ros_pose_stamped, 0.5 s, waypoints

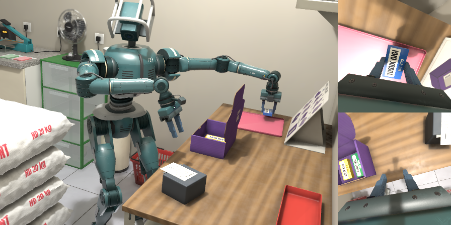R 561 -28 973, 29 29 -91, 52 -85 -10, 45. L 334 732 899, -9 10 -99, 73 68 1, 50. Base. Camera 1725 -811 1569, -79 50 -34, 51 86 8
right_pose: {position: {x: 0.5612, y: -0.0279, z: 0.9728}, orientation: {x: -0.944, y: -0.255, z: -0.182, w: 0.104}}
right_gripper: {position: 0.0451}
left_pose: {position: {x: 0.3341, y: 0.7320, z: 0.8987}, orientation: {x: -0.397, y: -0.915, z: -0.030, w: 0.061}}
left_gripper: {position: 0.0503}
base: {forward: 0.0000, left: 0.0000, turn_left: 0.000}

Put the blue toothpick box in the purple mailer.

right_pose: {position: {x: 0.5612, y: -0.0281, z: 0.9729}, orientation: {x: -0.944, y: -0.254, z: -0.182, w: 0.104}}
left_pose: {position: {x: 0.3245, y: 0.6464, z: 0.9560}, orientation: {x: -0.516, y: -0.854, z: -0.034, w: 0.061}}
left_gripper: {position: 0.0407}
base: {forward: 0.0001, left: 0.0000, turn_left: 0.000}
